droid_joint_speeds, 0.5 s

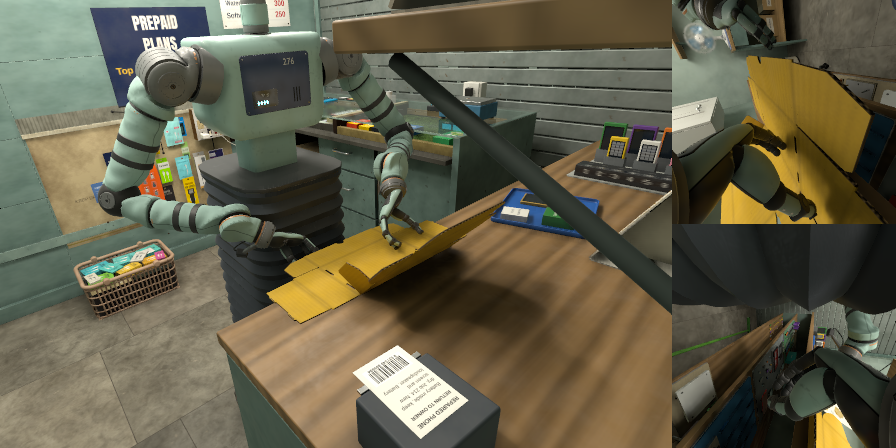R joints -17 33 -39 119 44 -30 -75, 260 -83 817, 70 13 -70, -9 99 10, 8, tips 13 29 104, 18 49 105, 3 49 105. L joints 10 40 -45 117 22 -41 -33, 403 105 879, 80 6 -59, -3 100 6, 69, tips 12 2 105, 17 -80 106, 3 -80 105. Torso joints 337. Base. Camera 955 -521 1311, -72 55 -43, 63 78 -6

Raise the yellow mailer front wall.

[0.07, 0.00, 0.01, -0.03, 0.03, -0.02, 0.03, 0.90, 0.000, 0.000, 0.000, 0.000, 0.000, 0.000, 0.000, 0.000, 0.000, 0.32, 0.04, -0.02, 0.04, 0.65, -0.42, 0.24, 0.15, 0.000, 0.000, 0.000, -0.003, -0.002, 0.001, 0.000, -0.002, 0.000, 0.001, 0.000, 0.000, 0.000]
